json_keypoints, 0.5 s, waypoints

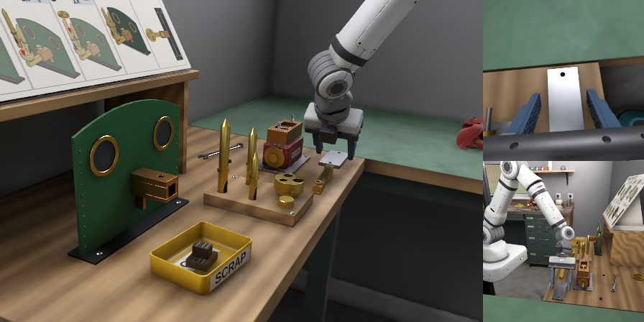R 552 -176 845, 10 -58 -81, -99 -16 0, 60. Camera 205 720 1132, 52 -79 -33, -82 -57 6
{"arm": {"points": [539.9, -106.2, 941.5, 591.2, -169.7, 844.8, 511.9, -182.5, 844.6]}}

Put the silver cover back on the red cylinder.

{"arm": {"points": [539.4, -105.7, 933.3, 591.0, -169.1, 836.6, 511.6, -182.0, 836.3]}}
